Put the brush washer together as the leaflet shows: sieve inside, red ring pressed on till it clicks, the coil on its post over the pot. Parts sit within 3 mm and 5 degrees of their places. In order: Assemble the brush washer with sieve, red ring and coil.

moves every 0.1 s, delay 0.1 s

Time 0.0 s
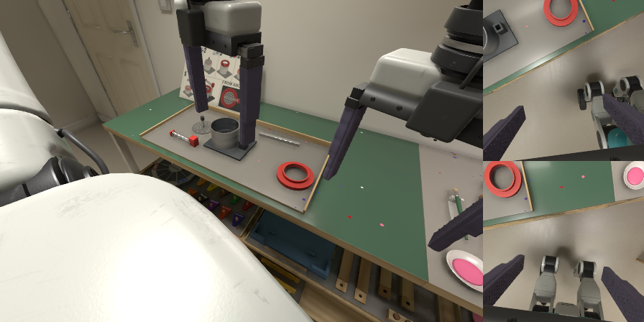C542 R547558289500600500564500423128e586502225 L493550326500600500564500423128e419495321

hold
B504500498
B515500493
B529500487
B543499482
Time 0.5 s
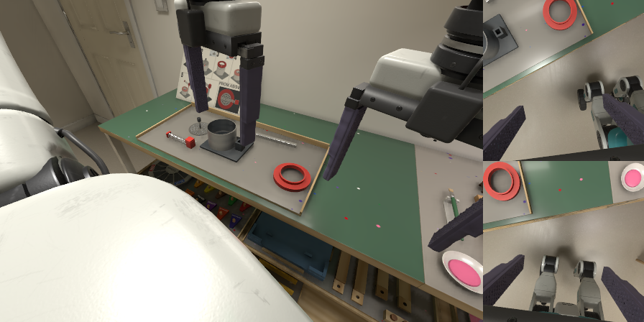C542 R548558289500600500564500423128e586502225 L493550327500600500564500423128e418495320

B552499478
B557499475
L501500500 B558499474
B555498476
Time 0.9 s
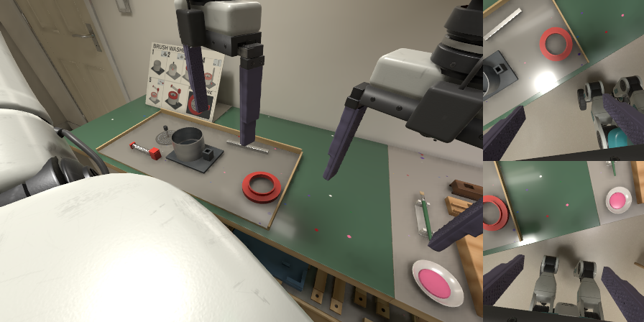C542 R547558289500600500564500423128e584502224 L493550326500600500564500423128e416495318

B548499479
B538499483
B525500488
B511500495
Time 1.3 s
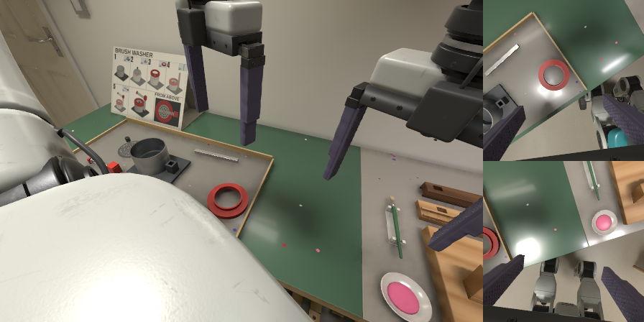C542 R547558289500600500564500423128e585502224 L493550326500600500564500423128e417495319

hold
hold
L499500500
hold
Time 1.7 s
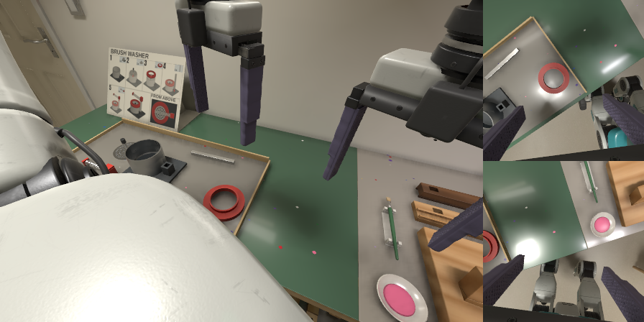C542 R547558289500600500564500423128e586502225 L493550326500600500564500423128e420495321

hold
hold
L492504506501494499460
L484509513502488498460
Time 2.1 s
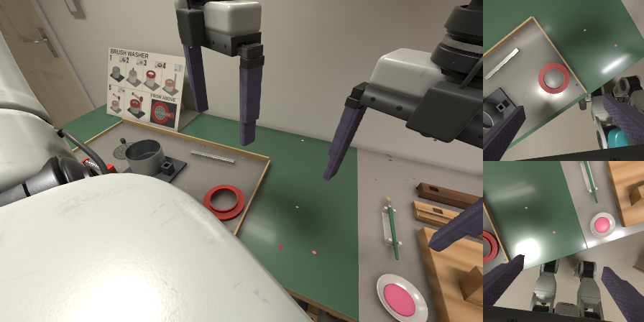C542 R547558289500600500564500423128e586502225 L493550327500600500565500424128e419495321

L477513518503484497460
L474514521504481497500
L473515522505480497460e480549507
L475514520505482498460e484539501
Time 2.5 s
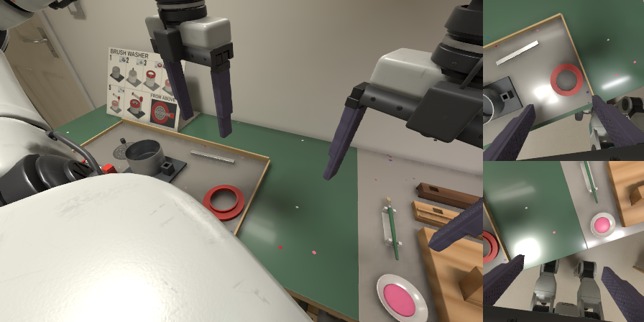C542 R547558289500600500564500423128e586502225 L482556335505600505582499443083e410510323

L478512518504485499475e484516489
L478511516504485500500e480492474
L478511516504485500500e478483467
L473513520505482499500e480485465
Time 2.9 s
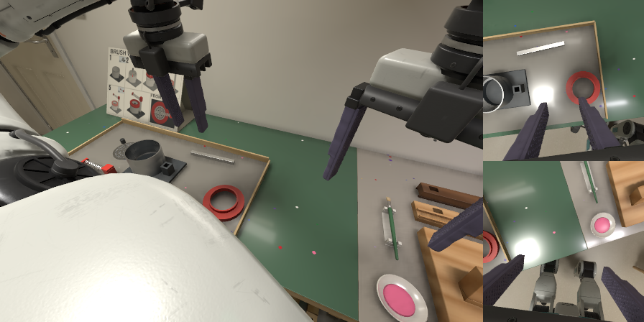C542 R547558289500600500564500423128e586502225 L473561343505599513593500464050e402519318

L463519529507474499500
L454524536509468499500
L450525538510466500500
L448524537510465502500
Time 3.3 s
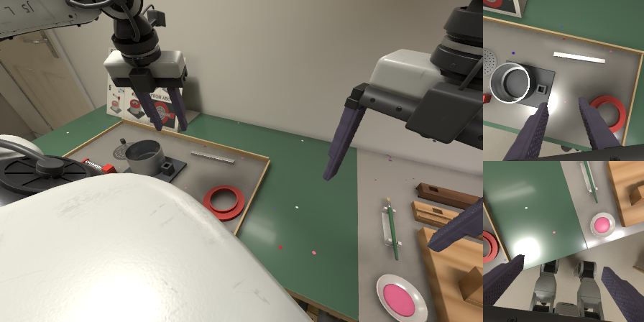C542 R547558289500600500564500423128e586502225 L456570356499597524600500505050e393514303

L448524537509465503500
L448525537509466504500
L448525537509466505500
L448524536508466506500e509502521
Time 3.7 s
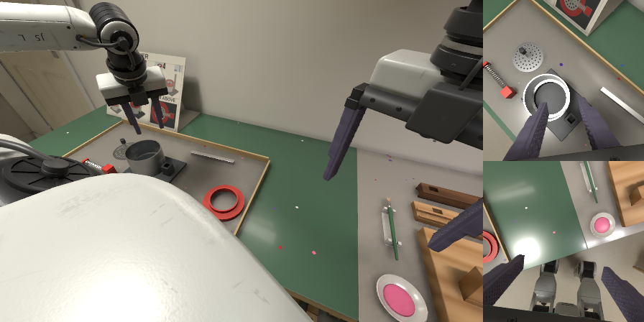C542 R547558289500600500564500423128e586502225 L433582372480593531584500554050e393510298

L447524534507465508500e512508530
L448525533507466508500e514513534
L451524531506468508500e515519536
L458520526504472508500
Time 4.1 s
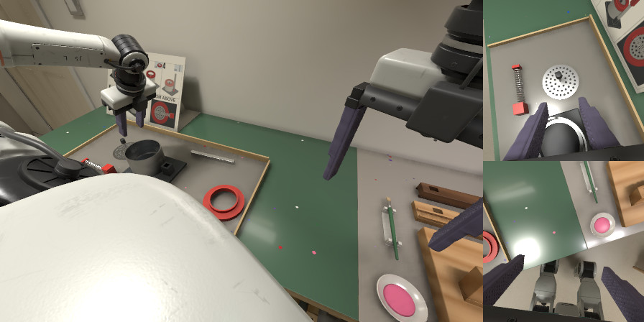C542 R547558289500600500564500423128e586502225 L410592386456587523546500589050e397512309

L470515519502479506500
L483509512502487504500
L493503506
L499501501501499501500
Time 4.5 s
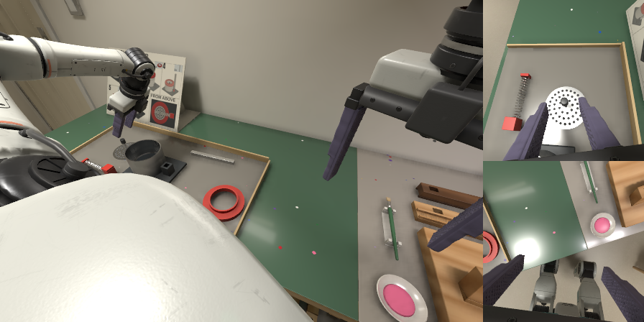C542 R547558289500600500564500423128e586502225 L398598393445583511520500598050e403521320

hold
L501500500500500500500
L499503501
L496510501
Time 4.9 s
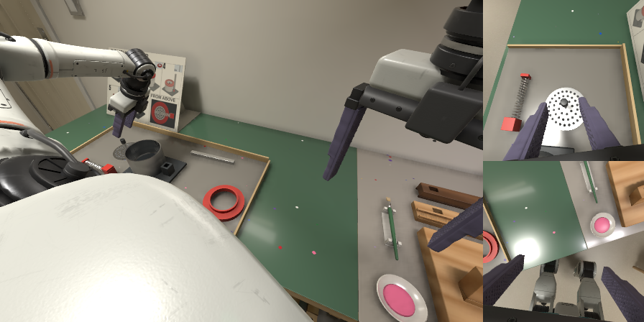C542 R547558289500600500564500423128e586502225 L398598393445582512520500598050e403521321

L494517501
L492522502
L491523502
L491520502
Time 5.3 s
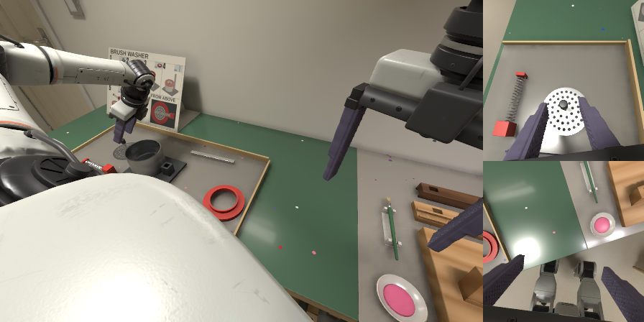C542 R547558289500600500564500423128e586502225 L395606394445582511520500598050e404522322

L493515501
L496510501
L498506500
L499502500
